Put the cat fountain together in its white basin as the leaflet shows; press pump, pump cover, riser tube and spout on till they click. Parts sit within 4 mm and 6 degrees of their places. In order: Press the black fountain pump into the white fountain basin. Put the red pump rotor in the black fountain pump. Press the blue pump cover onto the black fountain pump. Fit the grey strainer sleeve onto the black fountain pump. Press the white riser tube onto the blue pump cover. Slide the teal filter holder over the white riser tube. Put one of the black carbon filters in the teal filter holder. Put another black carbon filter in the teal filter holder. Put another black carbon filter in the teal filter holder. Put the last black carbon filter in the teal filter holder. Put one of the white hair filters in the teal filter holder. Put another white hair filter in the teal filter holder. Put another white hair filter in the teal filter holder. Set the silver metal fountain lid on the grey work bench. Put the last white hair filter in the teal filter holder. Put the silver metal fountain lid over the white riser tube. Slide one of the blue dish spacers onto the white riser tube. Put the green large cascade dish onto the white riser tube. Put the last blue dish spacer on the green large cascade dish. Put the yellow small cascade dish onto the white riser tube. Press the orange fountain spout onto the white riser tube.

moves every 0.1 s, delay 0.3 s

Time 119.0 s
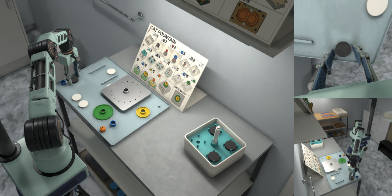C546 R397793574501600499458500409059e398687494

hold
hold
hold
hold
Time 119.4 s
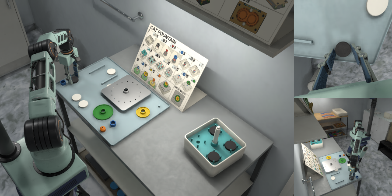C546 R397793574501600499458500409048e398687494

hold
hold
R500490500
R502481498
R512474489500498500500
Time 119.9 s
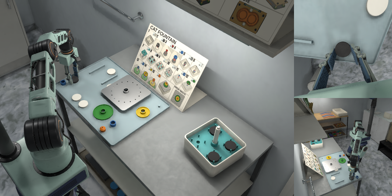C546 R397793574501600499458500409047e398687494

R523473478500496500500
R532478471500495500500
R536486467499495500500
R538492465498494500500
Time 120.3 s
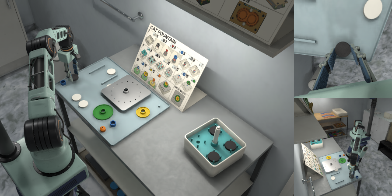C546 R400784571501600500460500408047e399672490

R538494464499493500500
R538495465499493499500
R538496464499493499500
R538497464499492500500
